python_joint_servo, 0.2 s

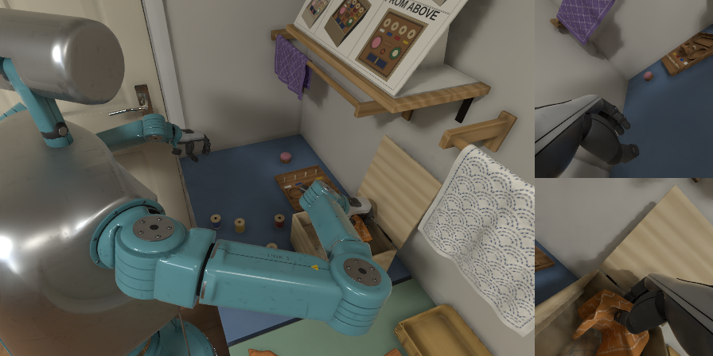R joints 81 57 -92 105 23 -72 93, 584 -350 120, 21 -12 -97, 85 -46 24, 0, tips 17 44 122, 21 57 125, 4 53 123. L joints 29 43 -33 123 15 -76 47, 508 231 104, 18 0 -98, -98 1 -18, 29, tips 15 -25 124, 21 -69 125, 4 -69 125. Torso joints 277. Base. Camera -22 -539 807, 57 49 -67, 66 -75 2
right.servo_j([1.408, 1.002, -1.600, 1.834, 0.407, -1.262, 1.624])
right.gripper.move(0.000)
right.move_thumb(0.017, 0.044, 0.122)
right.move_index(0.021, 0.057, 0.125)
right.move_middle(0.004, 0.053, 0.123)
left.servo_j([0.501, 0.746, -0.582, 2.150, 0.266, -1.327, 0.814])
left.gripper.move(0.029)
left.move_thumb(0.015, -0.025, 0.124)
left.move_index(0.021, -0.069, 0.125)
left.move_middle(0.004, -0.069, 0.125)
torso.move(0.277)
base.move(0.000, 0.000, 0.000)

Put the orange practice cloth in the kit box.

right.servo_j([1.376, 0.989, -1.604, 1.810, 0.373, -1.242, 1.648])
right.move_thumb(0.020, 0.074, 0.105)
right.move_index(0.019, 0.032, 0.113)
right.move_middle(0.004, 0.045, 0.119)
